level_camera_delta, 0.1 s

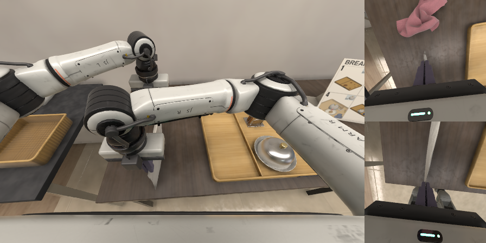R -105 393 124, 0 100 0, 100 0 4, 2. L -112 394 370, 0 100 0, 100 0 4, 2. Base. Head 0 52. Camera 1360, 0 78 62, 100 0 0

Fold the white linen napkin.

R511508500500500500501 L511508501500500500501 B500500500 E501500
